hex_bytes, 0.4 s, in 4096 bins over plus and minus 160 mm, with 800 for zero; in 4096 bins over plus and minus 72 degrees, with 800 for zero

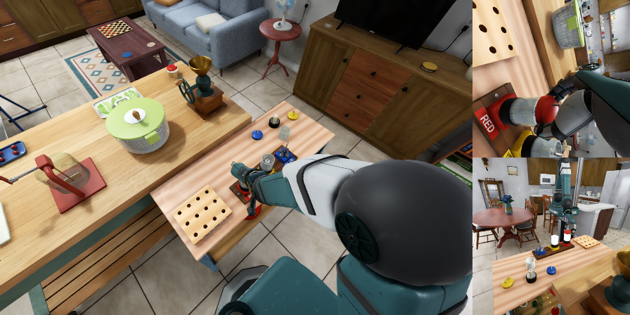R 39 667 354, 28 88 39, -79 -2 61, 49, tips 15 16 124, 24 79 125, 6 80 125. Base. Head 50 57. Camera 805, 0 84 54, 100 0 0

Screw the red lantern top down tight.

7E78027FD8DBB05C03A5C7FC77582E80384880F7FF84A815800800800800800
